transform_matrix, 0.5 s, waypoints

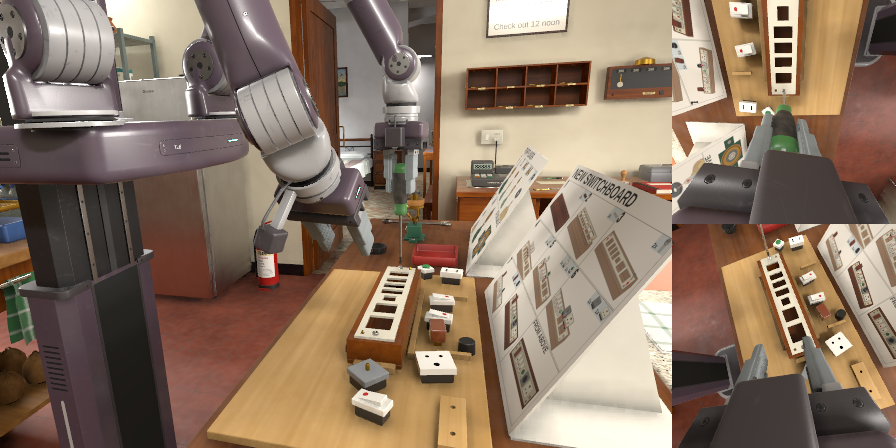R 415 -128 202, 11 65 -75, 98 -18 -1, 47. L 451 173 228, -1 -1 -100, -98 21 0, 30. Base. Camera 551 -662 363, -26 93 -24, 96 26 -3
right matrix: 0.143 0.984 0.111 0.415 0.734 -0.180 0.655 -0.128 0.664 -0.012 -0.748 0.202; gripper: 0.047
left matrix: -0.205 -0.979 -0.005 0.451 -0.979 0.205 -0.007 0.173 0.008 0.003 -1.000 0.228; gripper: 0.030
base: 0.000 0.000 0.000

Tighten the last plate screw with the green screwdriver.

right matrix: 0.143 0.984 0.111 0.414 0.734 -0.180 0.655 -0.128 0.664 -0.012 -0.748 0.202
left matrix: 0.815 -0.579 0.003 0.451 -0.579 -0.815 -0.007 0.172 0.006 0.004 -1.000 0.228; gripper: 0.020
